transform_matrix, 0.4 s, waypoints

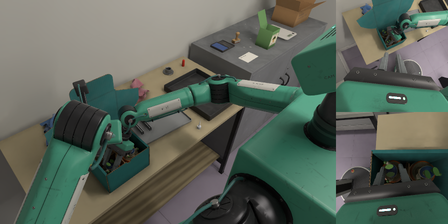R 579 220 95, -12 56 -82, 98 20 -1, 39. L 430 297 433, 47 -33 -82, -56 -83 1, 22. Base. Camera 31 467 906, 52 -52 -68, -68 -74 4
right matrix: -0.160 0.980 -0.120 0.579 0.801 0.200 0.564 0.220 0.576 -0.006 -0.817 0.095; gripper: 0.039
left matrix: 0.677 -0.563 0.475 0.430 -0.456 -0.827 -0.330 0.297 0.578 0.007 -0.816 0.433; gripper: 0.022
base: 0.000 0.000 0.000

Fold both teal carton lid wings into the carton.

right matrix: -0.159 0.980 -0.120 0.581 0.801 0.200 0.564 0.209 0.576 -0.006 -0.817 0.135
left matrix: 0.675 -0.566 0.473 0.431 -0.459 -0.824 -0.332 0.297 0.578 0.007 -0.816 0.433
